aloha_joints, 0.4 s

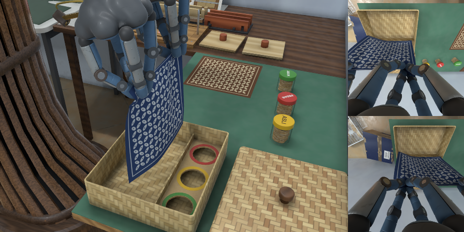R joints 72 70 -85 125 62 -94 6, 628 -353 327, 30 -1 -96, 71 67 21, 6, tips 0 -16 179, 14 -3 178, 1 9 182, -8 -1 183. L joints 5 79 -85 97 62 -95 42, 638 -184 327, 29 -2 -96, -64 74 -21, 0, tips 0 11 180, 18 2 179, 1 -6 182, -12 -1 185. Torso joints 450. Base. Camera 856 -828 648, -26 76 -60, 95 32 0
[0.082, 1.373, -1.487, 1.700, 1.080, -1.664, 0.731, 0.00, 0.000, 0.011, 0.180, 0.018, 0.002, 0.179, 0.001, -0.006, 0.182, -0.012, -0.001, 0.185, 1.250, 1.230, -1.481, 2.174, 1.089, -1.646, 0.104, 0.03, 0.000, -0.016, 0.179, 0.014, -0.003, 0.178, 0.001, 0.009, 0.182, -0.008, -0.001, 0.183, 0.450, 0.000, 0.000, 0.000]

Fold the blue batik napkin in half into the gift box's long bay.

[0.068, 1.276, -1.524, 1.572, 1.131, -1.597, 0.648, 0.00, 0.000, 0.004, 0.176, 0.011, 0.000, 0.176, 0.000, 0.005, 0.177, 0.003, 0.000, 0.177, 1.220, 1.167, -1.585, 2.046, 1.092, -1.644, 0.052, 0.00, 0.000, -0.007, 0.174, 0.004, 0.000, 0.173, 0.000, -0.008, 0.173, 0.011, 0.000, 0.173, 0.451, 0.000, 0.000, 0.000]
